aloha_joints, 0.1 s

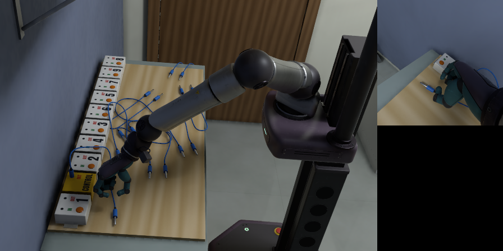R joints -50 61 -38 87 -76 -27 117, 611 306 81, -6 23 -97, 97 26 0, 11, tips 17 28 106, 17 65 108, 7 44 74, -10 40 66, -21 39 60. Torso joints 789. Base. Camera 439 1262 1111, -2 -79 -61, -100 -3 7
[-0.876, 1.071, -0.661, 1.518, -1.328, -0.475, 2.034, 0.12, 0.017, 0.028, 0.106, 0.017, 0.065, 0.108, 0.007, 0.044, 0.074, -0.010, 0.040, 0.066, -0.021, 0.039, 0.060, 0.789, 0.000, 0.000, 0.000]

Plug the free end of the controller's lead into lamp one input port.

[-0.828, 1.153, -0.604, 1.534, -0.990, -0.548, 1.869, 0.12, 0.017, 0.028, 0.106, 0.017, 0.066, 0.108, 0.007, 0.044, 0.073, -0.010, 0.040, 0.066, -0.021, 0.039, 0.060, 0.789, 0.000, 0.000, 0.000]
